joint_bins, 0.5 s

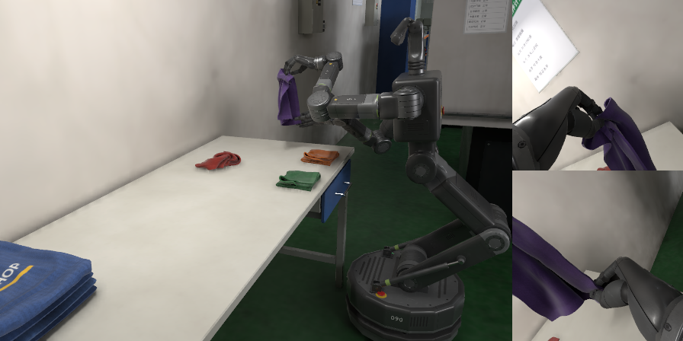R joints 31 12 -42 117 -39 -79 133, 564 -88 953, 89 40 -21, 41 -91 0, 0, tips 16 39 125, 22 51 126, 3 47 125, -13 47 122, -28 49 109. L joints 89 -1 -60 94 -5 -98 60, 595 -62 1172, 74 6 -67, -67 -6 -74, 0, tips 15 -41 124, 22 -55 127, 4 -57 125, -12 -49 121, -28 -50 109. Torso joints 228. Base. Camera -92 1843 1405, 39 -86 -33, -91 -41 -3

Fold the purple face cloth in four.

128 128 128 128 128 128 128 1 128 129 128 128 127 127 128 128 128 128 128 128 128 128 128 128 128 128 128 128 128 128 0 128 128 128 128 128 128 128 128 128 128 128 128 128 128 128 128 128 128 128
